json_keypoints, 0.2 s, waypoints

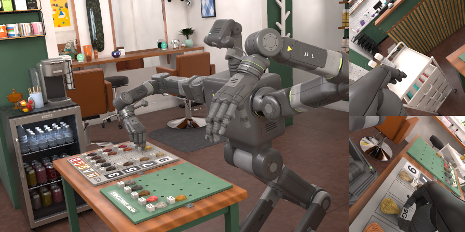R 323 -326 879, 0 0 -100, 0 100 0, 9, tips 15 30 124, 16 63 125, 7 45 63, -10 43 56, -22 42 51. L 439 432 1149, 0 0 -100, -100 0 0, 96, tips 15 12 123, 21 -106 124, 4 -106 125, -13 -107 122, -28 -104 102. Base. Camera 1007 1127 1430, -50 -83 -26, -84 53 -8
{"right": {"points": [322.6, -325.6, 998.8, 322.6, -340.4, 878.8, 322.7, -311.0, 878.8], "thumb": [14.9, 29.7, 124.4], "index": [15.5, 63.3, 125.4], "middle": [6.7, 45.0, 62.9], "ring": [-10.0, 43.0, 55.8], "little": [-21.9, 41.8, 50.8]}, "left": {"points": [439.1, 432.6, 1269.2, 381.2, 432.3, 1149.2, 497.2, 432.4, 1149.2], "thumb": [15.0, 12.0, 123.1], "index": [21.1, -105.6, 124.2], "middle": [4.0, -106.2, 125.3], "ring": [-12.6, -106.9, 121.5], "little": [-28.2, -104.4, 102.2]}, "base": [0.0, 0.0, 0.000]}

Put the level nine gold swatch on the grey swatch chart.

{"right": {"points": [322.5, -325.5, 998.3, 322.5, -340.5, 878.3, 322.6, -310.9, 878.2], "thumb": [14.9, 28.7, 124.4], "index": [15.5, 64.3, 125.4], "ring": [-10.1, 43.2, 55.6], "little": [-21.2, 41.0, 51.5]}, "left": {"points": [439.0, 432.4, 1269.3, 381.1, 432.2, 1149.2, 497.1, 432.3, 1149.3]}}
